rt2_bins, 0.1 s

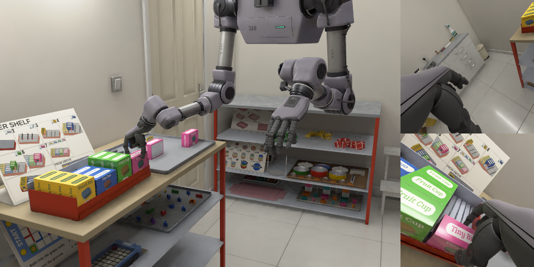R 424 -371 109, -2 1 -100, 25 -97 -2, 32, tips 15 15 124, 23 78 126, 5 45 63, -12 43 55, -28 40 51. L 380 280 268, 0 0 -100, -100 0 0, 96, tips 15 12 123, 26 -105 124, 5 -106 125, -16 -106 122, -40 -102 103. Base. Camera 1240 848 558, -67 -70 -25, -72 70 -1

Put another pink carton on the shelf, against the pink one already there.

0 128 128 131 128 128 128 171 128 128 128 128 128 128 128 128 129 128 128 128 128 127 129 128 128 128 128 128 128 0 128 128 128 128 128 128 128 128 128 128 128 128 128 128 128 128 128 128
